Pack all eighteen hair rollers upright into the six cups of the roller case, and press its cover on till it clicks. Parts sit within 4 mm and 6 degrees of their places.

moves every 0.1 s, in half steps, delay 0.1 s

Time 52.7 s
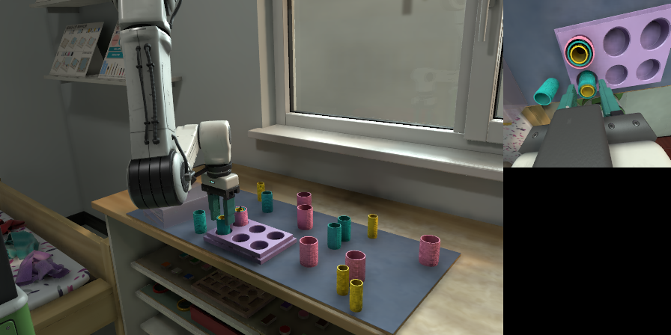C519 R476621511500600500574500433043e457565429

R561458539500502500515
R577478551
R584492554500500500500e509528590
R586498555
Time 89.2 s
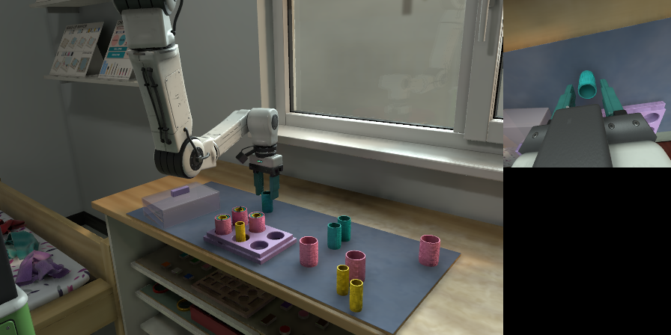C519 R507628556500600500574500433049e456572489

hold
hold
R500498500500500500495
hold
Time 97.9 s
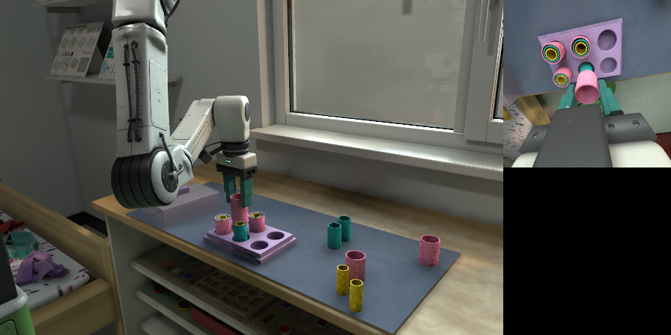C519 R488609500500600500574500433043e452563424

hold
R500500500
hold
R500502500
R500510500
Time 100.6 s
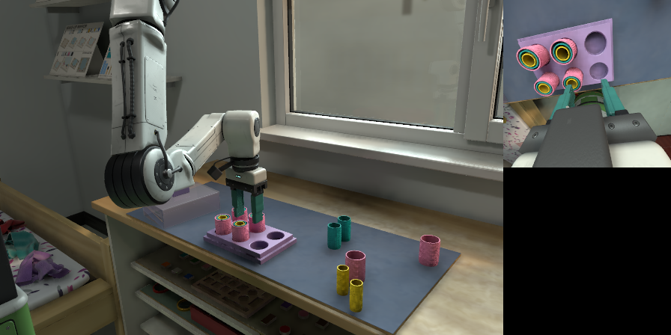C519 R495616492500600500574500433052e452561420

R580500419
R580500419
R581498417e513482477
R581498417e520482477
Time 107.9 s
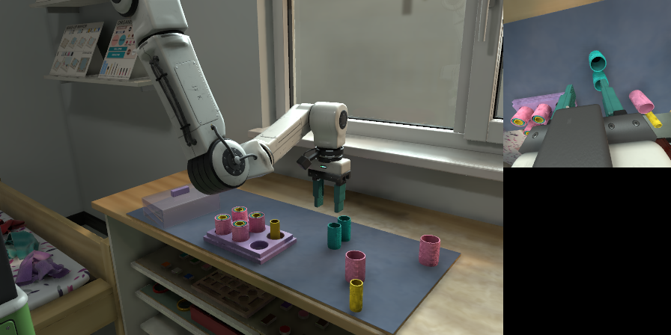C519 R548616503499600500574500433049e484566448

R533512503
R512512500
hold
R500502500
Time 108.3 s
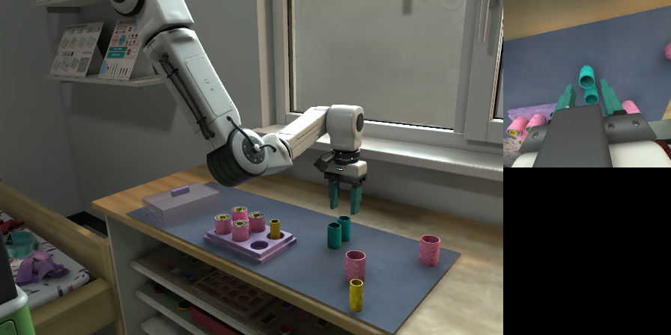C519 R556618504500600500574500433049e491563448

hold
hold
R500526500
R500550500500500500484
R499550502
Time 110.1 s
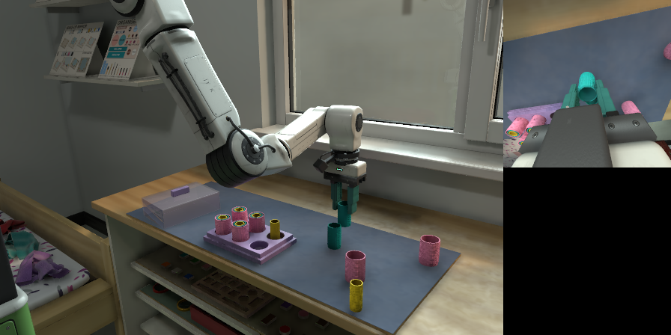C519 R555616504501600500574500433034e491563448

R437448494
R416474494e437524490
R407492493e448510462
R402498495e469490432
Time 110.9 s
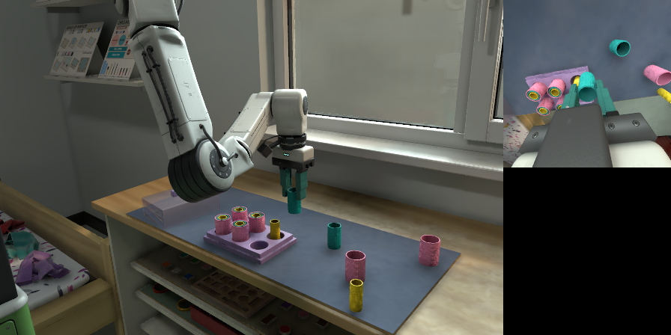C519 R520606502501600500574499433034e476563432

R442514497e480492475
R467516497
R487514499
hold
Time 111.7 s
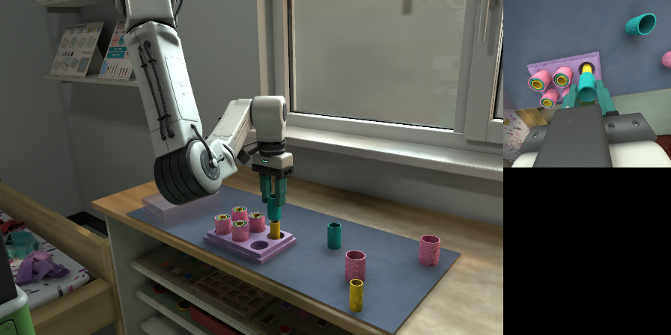C519 R510610501500600500574500433034e471562426

R500538500
R500546500
R500550500
R500550500
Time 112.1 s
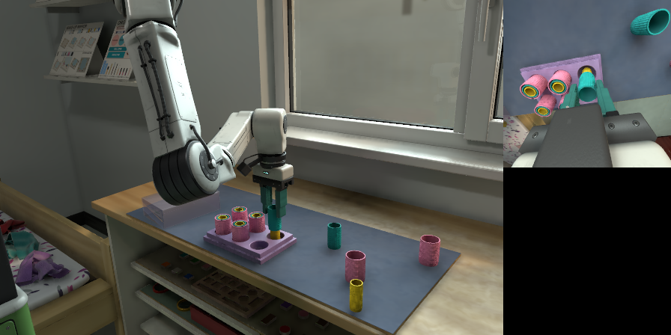C519 R510618501500600500574500433034e470562426

R500540500e501500498
R500530500e504498498
R500518500
R500508500500500500510
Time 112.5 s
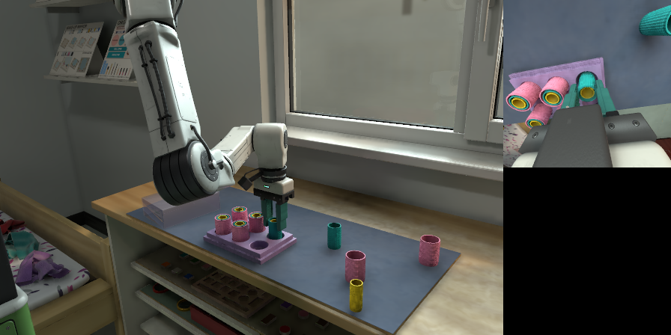C519 R510627501500600500574500433034e470562426

R500502500500500500509
hold
hold
hold
hold
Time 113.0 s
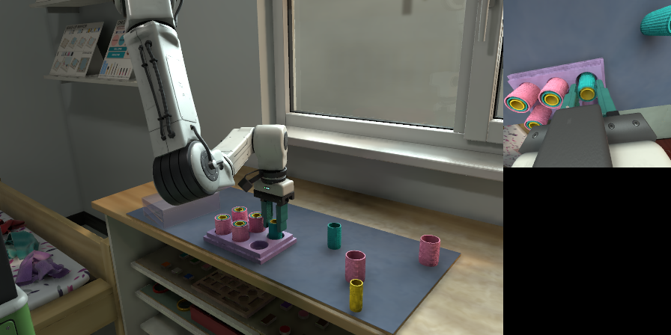C519 R510627501500600500574500433039e470562426

hold
hold
R500468500
R502440497
R524440474
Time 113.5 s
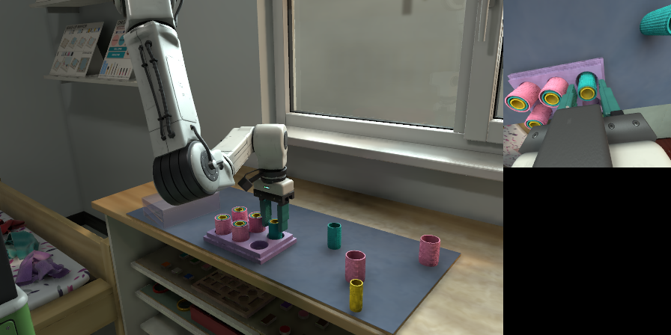C519 R510625501500600500574500433043e470562426

R547460449500500500515e510482471
R563480432e512476463
R569492427e511476465
R574498422e511476469
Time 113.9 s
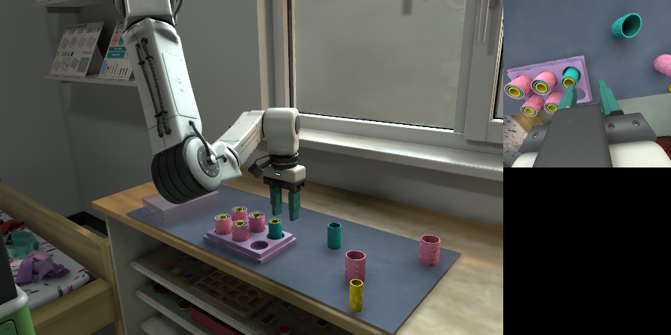C519 R519616492500600500574500433044e471559421

R575500421e514476471
R574500422e517476473
R573498424e520476477
R572498421e522476478
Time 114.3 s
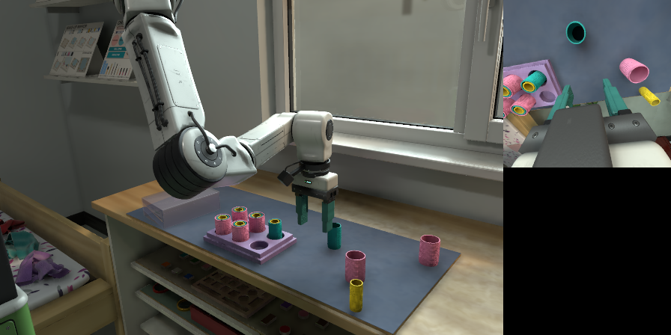C519 R535616475500600500574500433058e474554415

R570502425e524476482
R558506438
R543510456
R523514476
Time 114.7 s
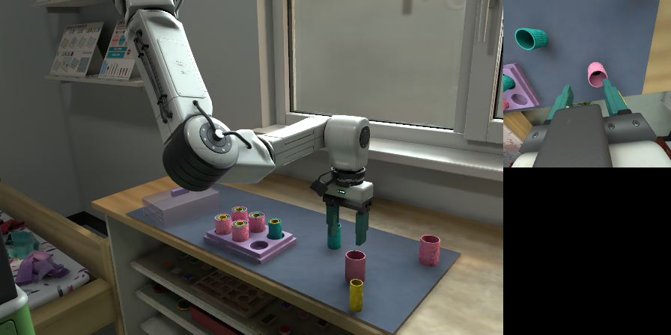C519 R549616460500600500574500433058e479549411

R507514492
hold
hold
hold
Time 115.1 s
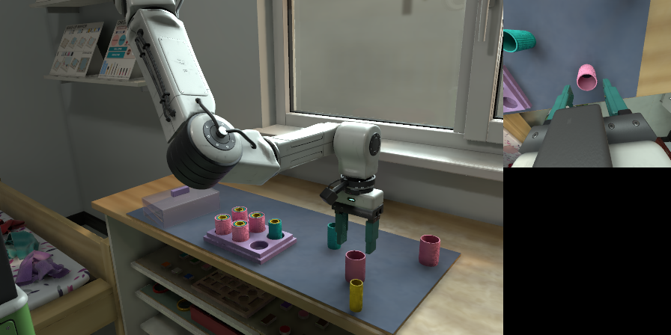C519 R552619457500600500574500433058e480548411

R500526500
R500552500500502500484
R499552502
R500534500
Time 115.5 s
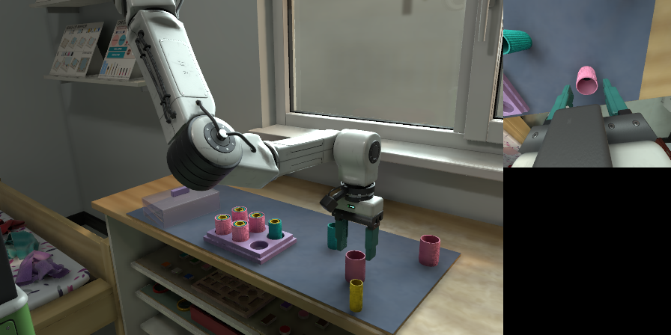C519 R552624457500600500574500432058e480550413

R500516500
hold
hold
R500500500500500500495
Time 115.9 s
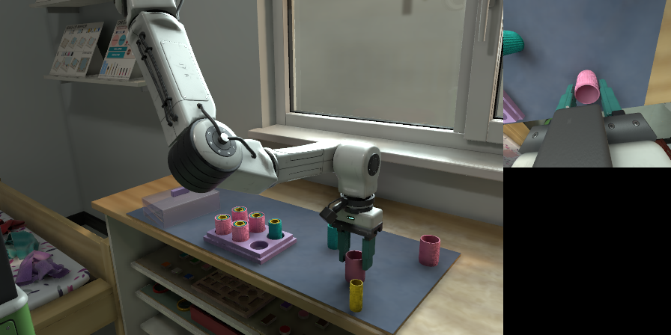C519 R552629457500600500574500432043e480551414

hold
hold
hold
R497468501
R494434506
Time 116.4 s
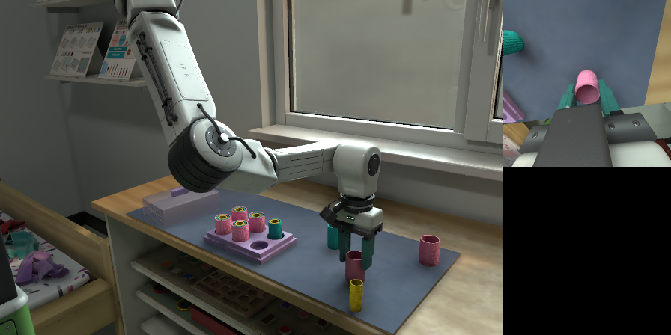C519 R552628457500600500574500432043e480551414

R479416520
R461418540
R444434558
R433456570e487512507
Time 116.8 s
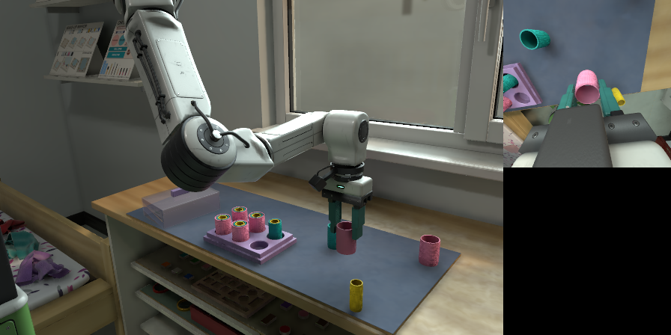C519 R546611463501600500574499432043e478549411

R425476579e488518516
R424488581e486524524
R423496583e488526530
R423498583
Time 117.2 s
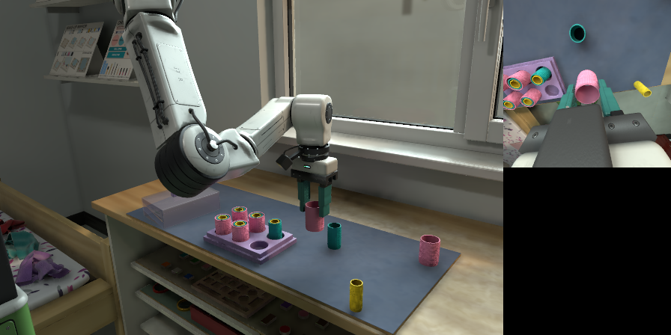C519 R530606479500600500574500432043e475553414

R423500583
R425502579
R439508564
R456512546e501512523
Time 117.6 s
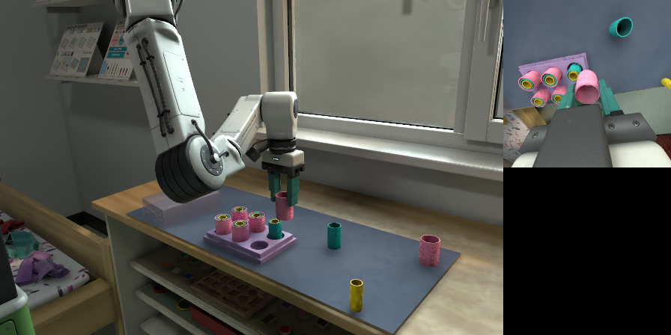C519 R514607496500600500574500432043e473559422

R477514524
R492512509
R499508502
hold
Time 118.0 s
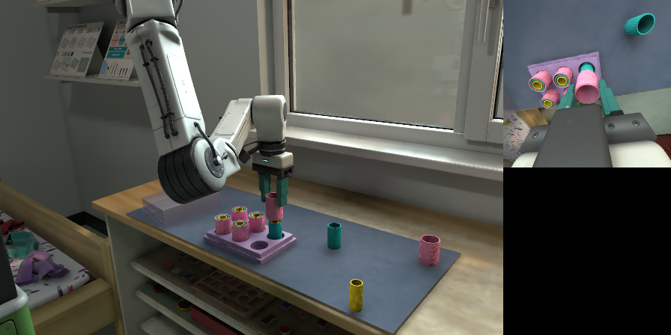C519 R510610501500600500574500432043e473561425

hold
hold
R498510499
R498522499
R501536498
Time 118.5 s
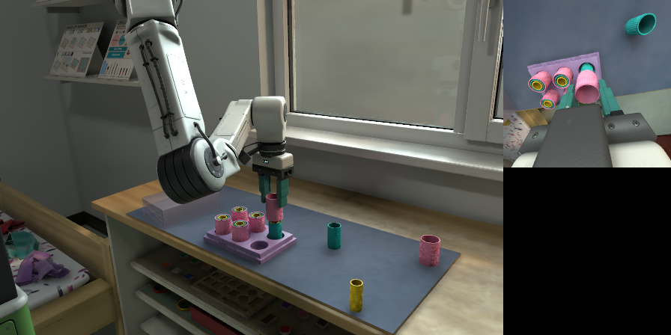C519 R510611501500600500574500432043e472561425

R500546500
R500552500
R500550500
R498540499e503500499
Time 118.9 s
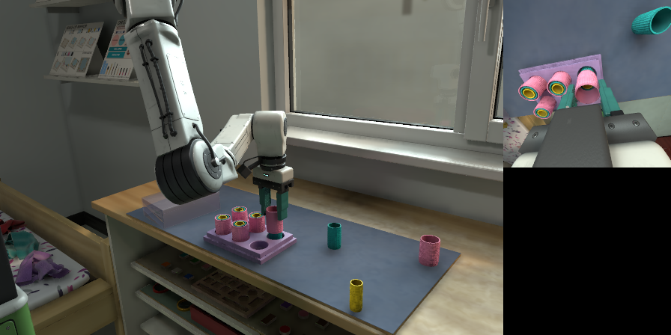C519 R510620501500600500574500432043e471561425

R498528499
R501516498
R502508501500498500510
R500504500500498500509
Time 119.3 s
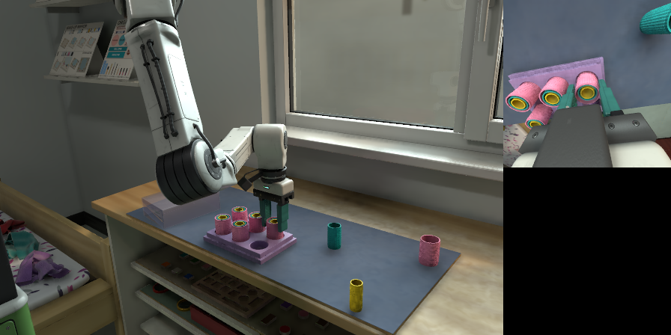C519 R510627501500600500574500432043e471561425

hold
hold
R500500500
hold
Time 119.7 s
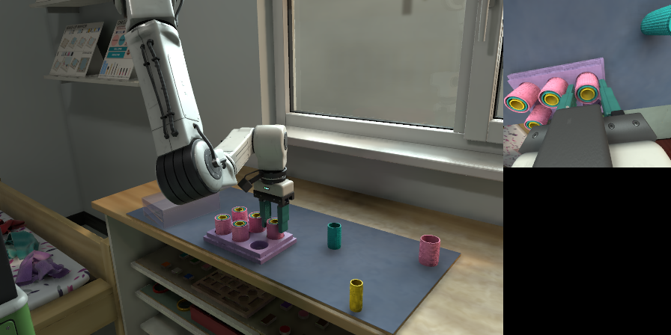C519 R510627501500600500574500433049e471561425

hold
hold
R500470500
R502442497
R513440473
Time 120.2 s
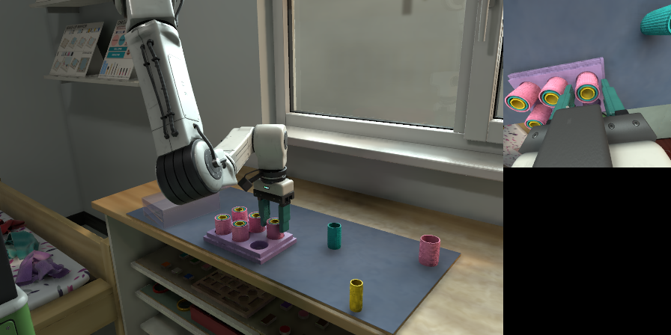C519 R510625501500600500574500433052e471561425

R527458444500500500488e503474458
R539478423e501466445
R544492414e494464446
R546498411e490462448
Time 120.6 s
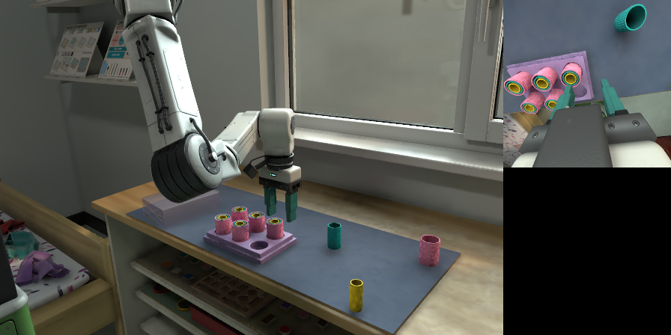C519 R515616491500600500574500433052e472556417

R547500409e491462451
R547500409e492464457
R547500409e493466459
R547498409e496466463
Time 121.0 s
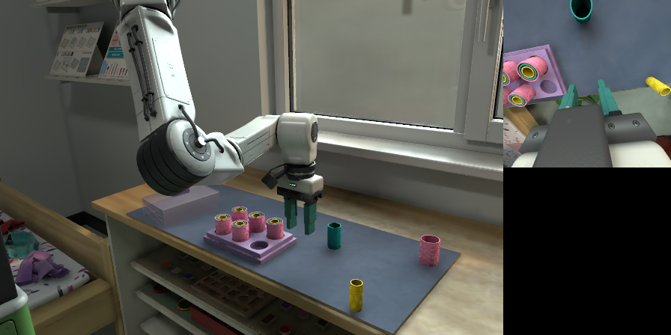C519 R525615471500600500574500433040e470549407

R547498409e497468469
R547500409e496474475
R547500409e487494490
R544500410e490498494
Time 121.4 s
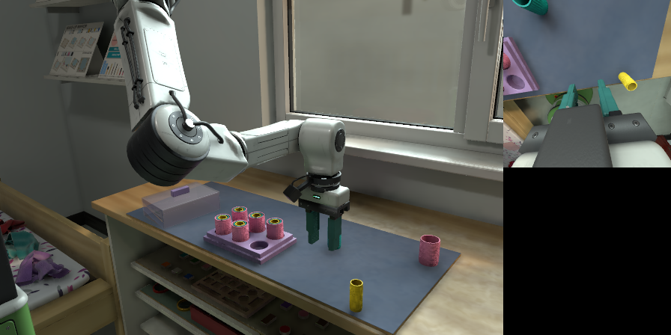C519 R535615452500600500574500433040e469542400

R542502413e500490491
R537506427e503496499
R527510449e498512512
R515514474e497516514
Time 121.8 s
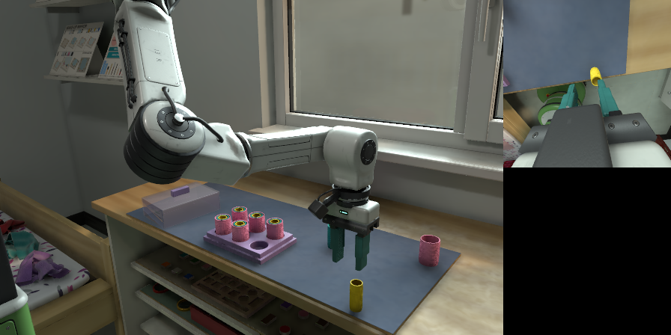C519 R544616434500600500574500433040e468541399

R505512491
R500508500
hold
hold
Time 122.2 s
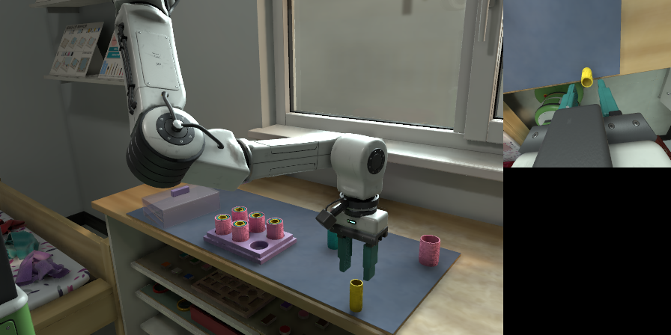C519 R546619431500600500574500433040e468543401

hold
R500526500
R500550500500502500484
R499550502
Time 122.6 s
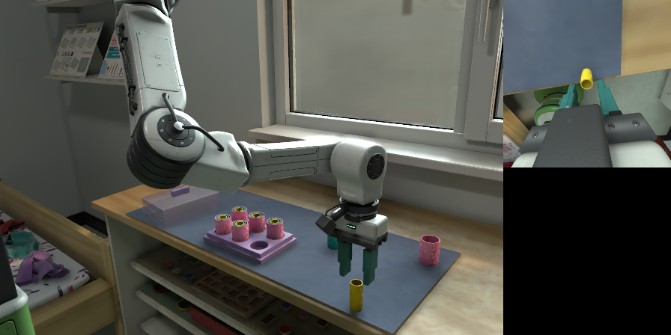C519 R546622430500600500574500433040e468544402

R499534502
R500518500
hold
hold
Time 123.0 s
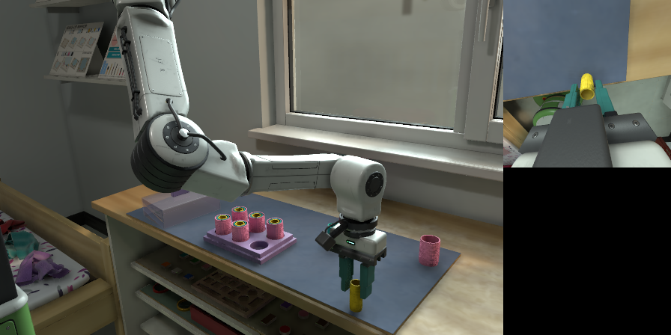C519 R546629430500600500574500432027e468547405

R500498500500500500495
hold
hold
hold
R499466502
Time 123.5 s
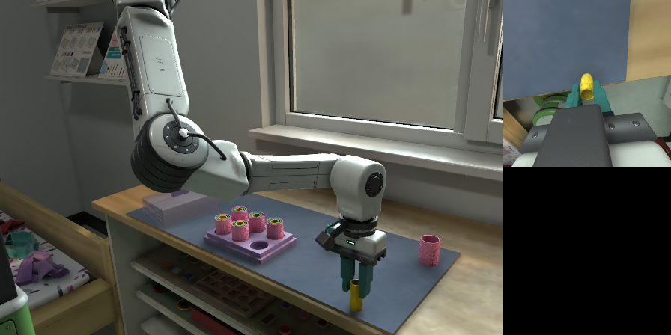C519 R546629430500600500574500432025e468546405

R493432508
R480416523
R464418544
R446434566
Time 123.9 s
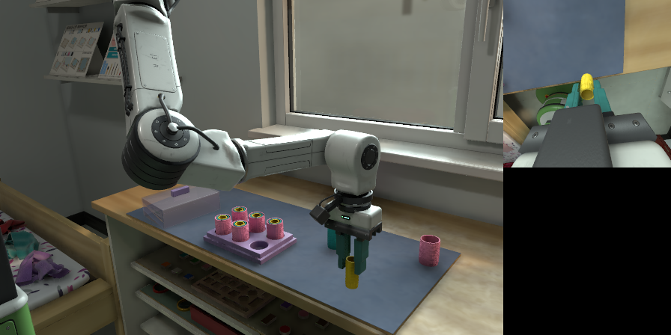C519 R543615434501600500574500432025e466544401

R437456579
R430478587e478516511
R428490590
R428496590
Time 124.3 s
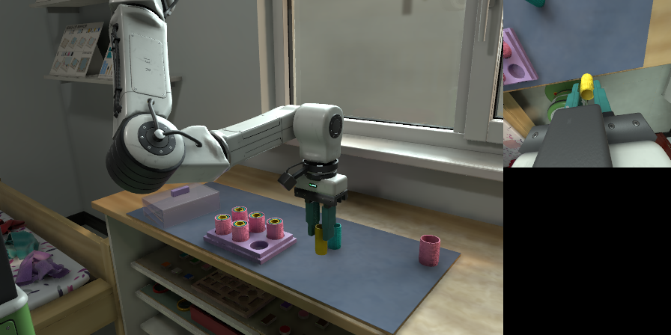C519 R528606453501600500574500432025e459547403

R428498590
R428500590
R428500590e498524529
R428500590e504524530
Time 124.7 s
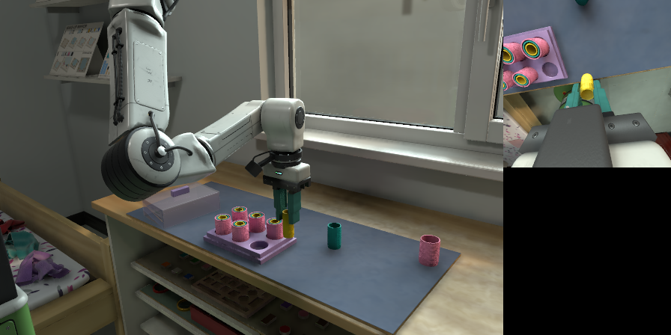C519 R514606470501600500573500432025e456551407

R430502587
R442508570
R459512553
R478514527
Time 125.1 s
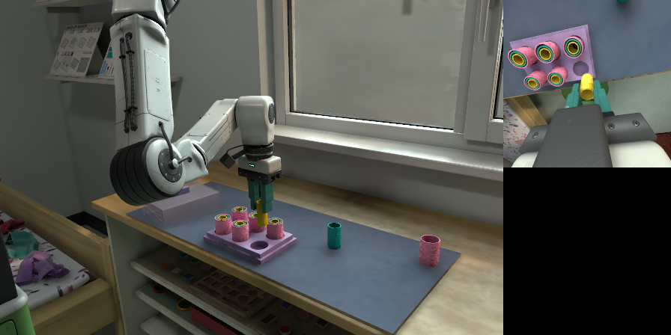C519 R501607487500600500574500432025e457557414

R492512509
R500508500
hold
hold
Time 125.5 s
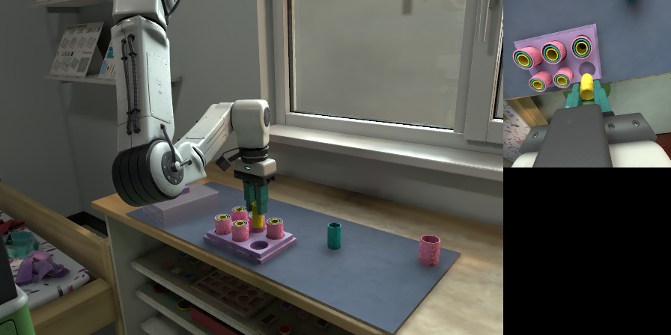C519 R499610489500600500574500432025e457558416

hold
R498534499
R498568499e500496496
R499576497
R498564499
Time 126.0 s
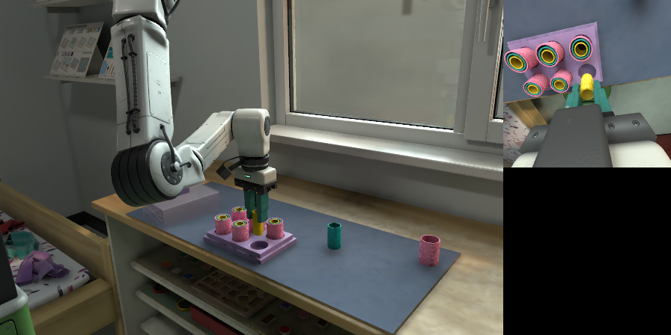C519 R499617489500600500574500432025e456558416

R500542500
R500522500500498500510
R500508500500498500509
hold
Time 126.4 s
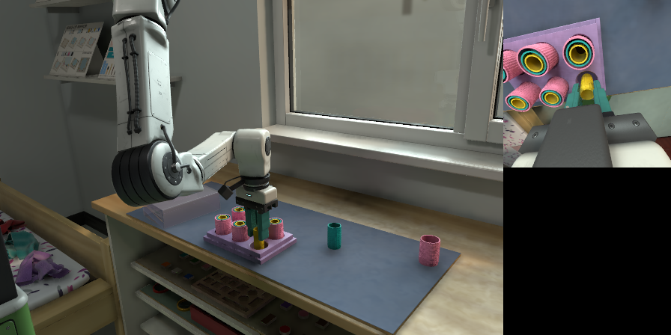C519 R499627489500600500574500433025e456558417

R500500500
hold
hold
hold
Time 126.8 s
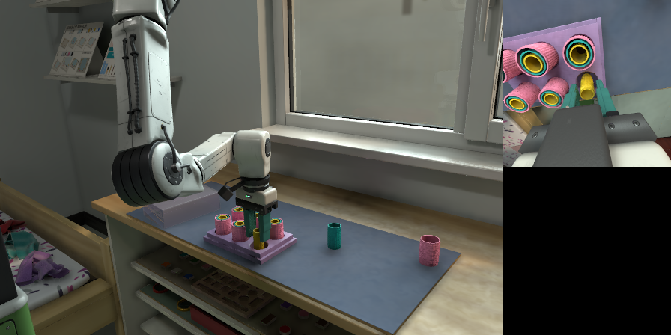C519 R499627489500600500574500433034e456558417

hold
R500468500
R504440500
R533440503
R565460507500500500515e529518530
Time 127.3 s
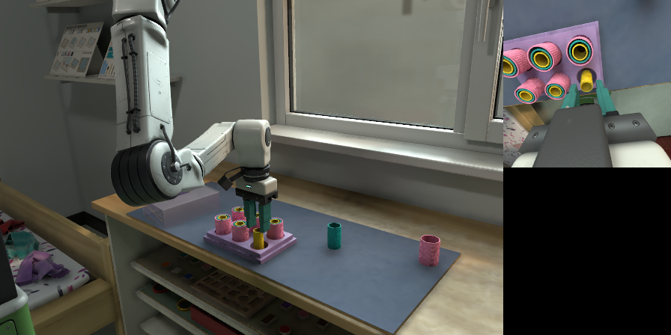C519 R500619489500600500574500433034e456558416

R590478512e541524546
R602492511e543528559
R604498511e543526566
R604500511e548522566
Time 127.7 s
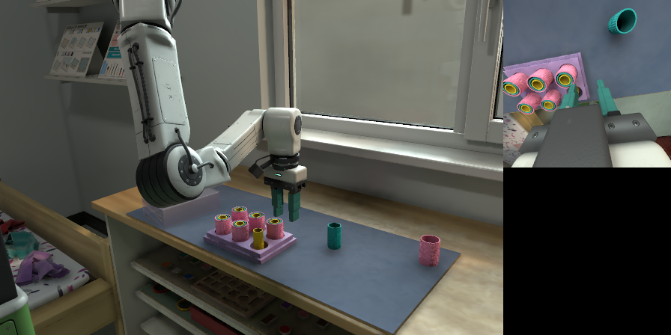C519 R520615491500600500574501433042e463563425

R606500512e554516563
R602504511e561506555
R584508511e556496534
R562512508e545492518
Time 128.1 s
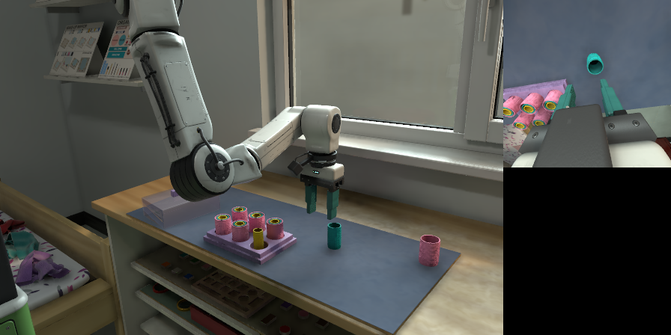C519 R541616494499600500574501433049e475566439

R536512502
R513512501
hold
R500502500
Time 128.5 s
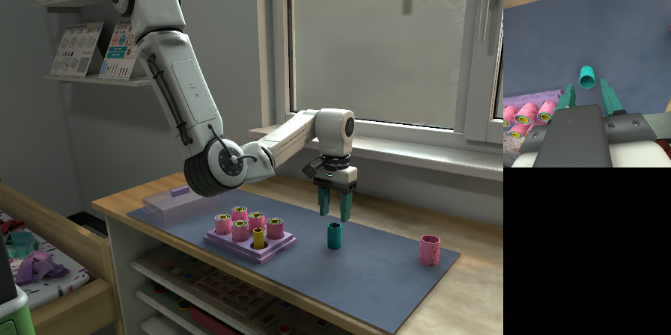C519 R547619494500600500574500433049e481565441

R500500500
hold
R500504500
R500526500
R500548500500502500484
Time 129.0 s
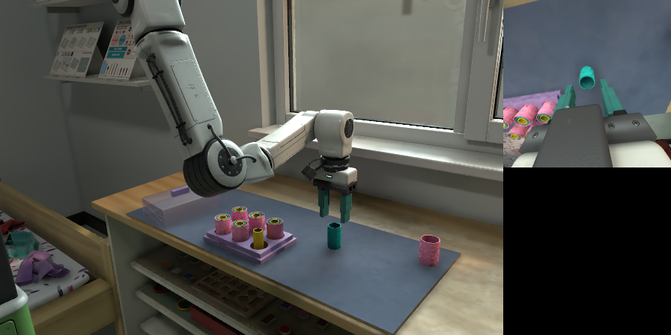C519 R547620494500600500574500433049e481565441

R498548499
R498536499
R500518500
hold
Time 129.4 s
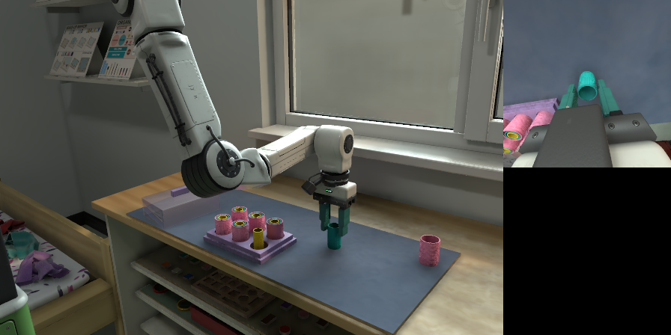C519 R547629494500600500574500432037e480566442

R500500500
R501500498500500500495
hold
hold
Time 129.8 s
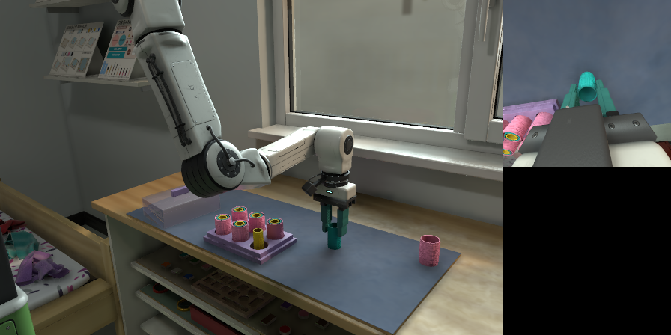C519 R547629494500600500574500432034e480566443

hold
R498468499
R491434500
R470416497
R446418495
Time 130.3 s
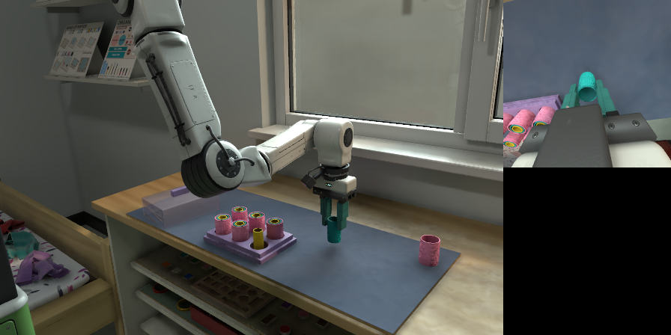C519 R546620494500600500574500432034e478566441

R422434492
R405456490e443500463
R394474488e446490444
R388488487e450482435
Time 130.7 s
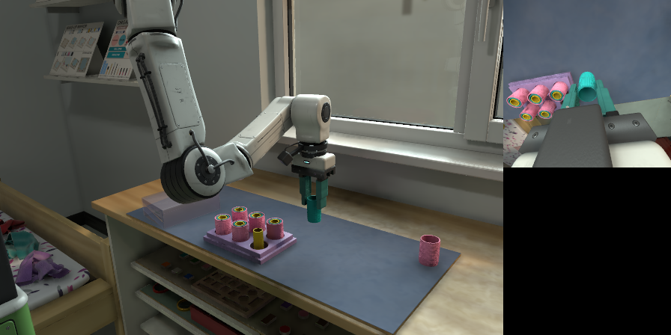C519 R532608493501600501574500432034e469566436

R385496488e451476433
R389500490e456470436
R408508492
R432514494
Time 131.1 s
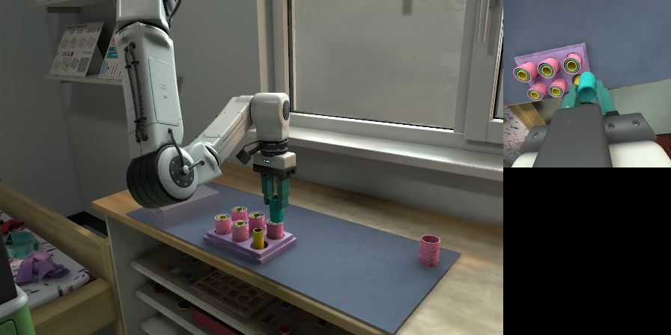C519 R508606490501600500574499432034e459561422

R464514498
R487512499
R498508499
hold
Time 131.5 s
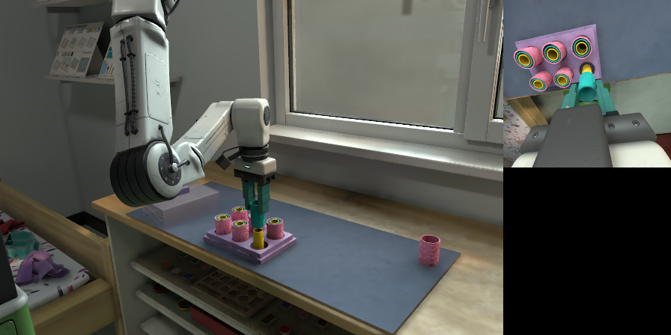C519 R499609489500600500574500432034e455558417

hold
hold
R500510500
R498524499
R498538499
